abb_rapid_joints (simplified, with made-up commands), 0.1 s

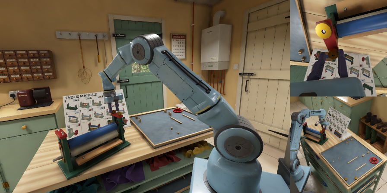R joints 1 40 -20 78 -7 77 -25, 635 -130 1057, -1 0 -100, 34 94 0, 33. Torso joints 551. Base. Camera 144 460 1291, 41 -89 -21, -91 -41 -6
MoveAbsJ [1.0,39.8,-20.4,77.5,-7.4,77.4,-25.1], v10, fine, tool0;
g_MoveTo 33.4;
Set_torso [551.4];
Set_base [0.0,0.0,0.0];

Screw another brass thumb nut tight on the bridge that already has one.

MoveAbsJ [0.9,39.0,-20.5,76.8,-8.4,79.2,-25.4], v60, fine, tool0;
Set_base [-0.1,0.0,0.0];
